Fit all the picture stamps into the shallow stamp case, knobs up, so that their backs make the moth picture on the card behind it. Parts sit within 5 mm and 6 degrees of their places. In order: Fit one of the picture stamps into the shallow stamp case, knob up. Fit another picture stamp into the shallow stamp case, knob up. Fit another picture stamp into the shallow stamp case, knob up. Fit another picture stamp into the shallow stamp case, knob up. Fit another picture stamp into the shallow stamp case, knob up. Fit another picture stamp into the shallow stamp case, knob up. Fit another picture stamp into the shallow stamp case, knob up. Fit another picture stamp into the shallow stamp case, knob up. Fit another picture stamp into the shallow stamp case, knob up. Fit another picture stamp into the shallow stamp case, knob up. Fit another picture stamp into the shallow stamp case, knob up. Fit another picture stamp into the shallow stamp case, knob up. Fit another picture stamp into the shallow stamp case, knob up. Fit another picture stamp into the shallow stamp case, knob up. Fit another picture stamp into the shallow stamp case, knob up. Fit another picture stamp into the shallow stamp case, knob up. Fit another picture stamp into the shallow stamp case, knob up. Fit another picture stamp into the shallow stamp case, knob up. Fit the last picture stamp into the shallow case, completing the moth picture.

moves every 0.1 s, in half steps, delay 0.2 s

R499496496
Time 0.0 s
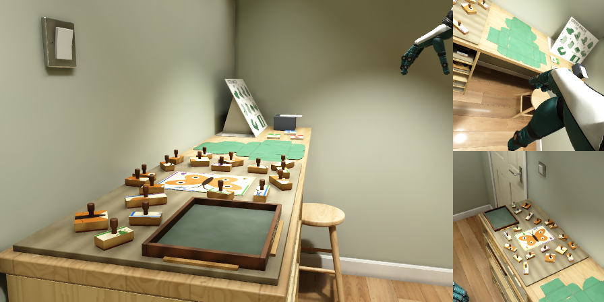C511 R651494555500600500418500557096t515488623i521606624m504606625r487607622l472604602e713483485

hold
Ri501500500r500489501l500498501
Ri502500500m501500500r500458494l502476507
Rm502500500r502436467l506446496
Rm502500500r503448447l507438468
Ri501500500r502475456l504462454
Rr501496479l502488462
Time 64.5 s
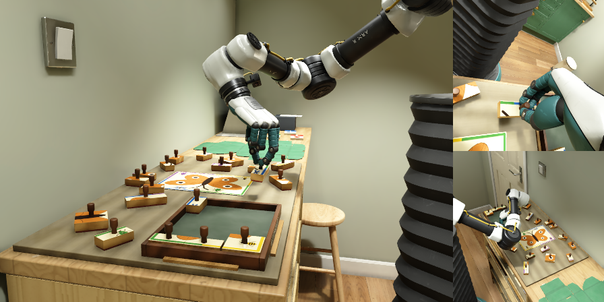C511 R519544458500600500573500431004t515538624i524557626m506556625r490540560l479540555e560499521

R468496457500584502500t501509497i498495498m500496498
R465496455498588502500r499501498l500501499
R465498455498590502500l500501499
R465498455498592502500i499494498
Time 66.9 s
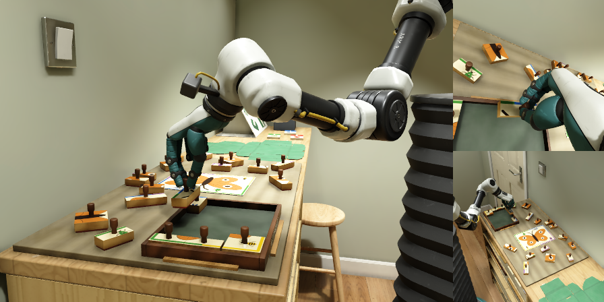C511 R483546415498600501421497562003t515538624i524556625m506555625r490543556l478542551e572518438

hold
hold
hold
Rt500509497i498493497
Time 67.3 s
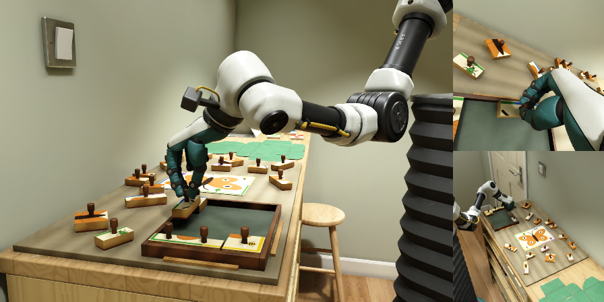C511 R483550415498600501421497561003t515538624i524556625m506555625r490543556l478542551e573519438

hold
hold
R504494501
hold
hold
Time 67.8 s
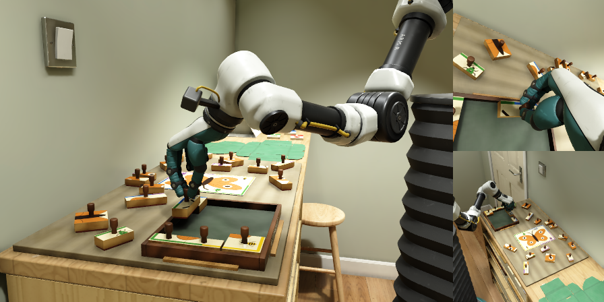C511 R483550415497600501421497561003t514538624i523556625m506555624r490543556l478542551e573519438

hold
R502498498500502502500
R500500498503506504500
R500502498503506504500
R502504500
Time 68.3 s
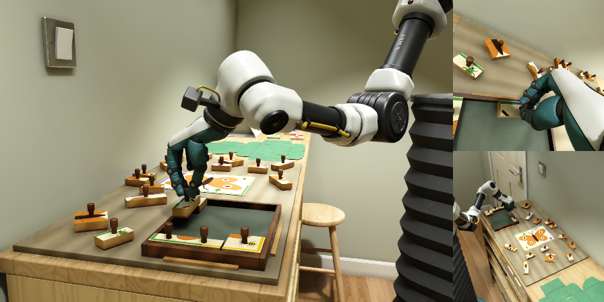C511 R483550415497600502422497562003t514538624i523556625m506555624r490543556l478542551e573519438

R502506500
R502506500
R502506500
R504506499
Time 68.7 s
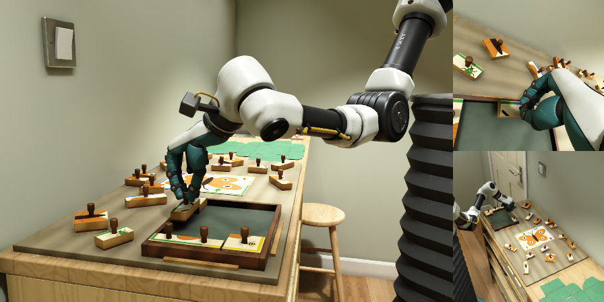C511 R483552415496600503423495564003t514538624i523556625m506555624r490543556l478542551e573519438

R502508502
R501506504
R499506506
R501506504
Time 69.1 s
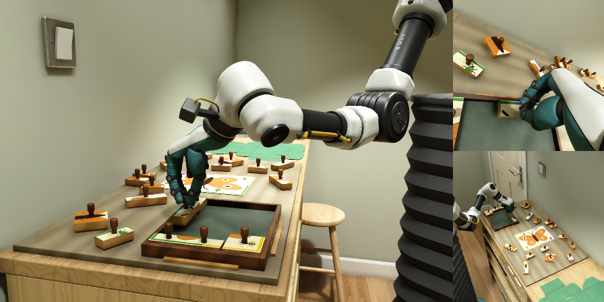C511 R483554415496600503423495564003t514538624i523556625m506555624r490543556l478542551e573519438

R500506502
R502504500
hold
hold
